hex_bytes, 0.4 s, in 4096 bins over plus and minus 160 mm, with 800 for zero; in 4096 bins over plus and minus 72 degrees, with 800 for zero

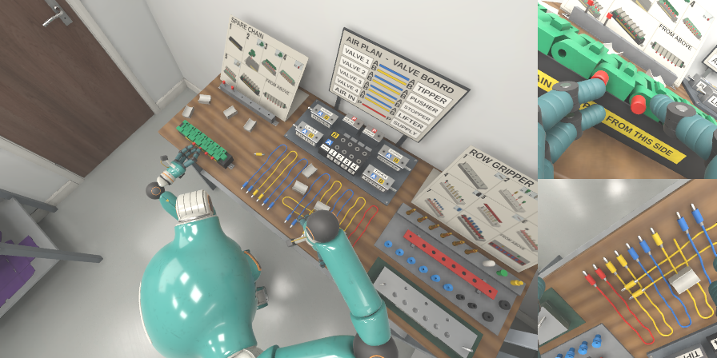R 87 817 111, 0 100 0, -35 0 94, 126, tips 0 -75 146, 12 74 147, -12 74 147. L -378 988 523, 60 6 80, 71 -50 -49, 34, tips 0 26 145, 12 -25 146, -12 -25 147. Base. Camera 1905, -5 93 36, 100 6 0

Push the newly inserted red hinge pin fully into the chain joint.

80080080080080080000080080080080080080080080080088B83E76C8058027F5C768007D580080081C7FF80082E801800800800
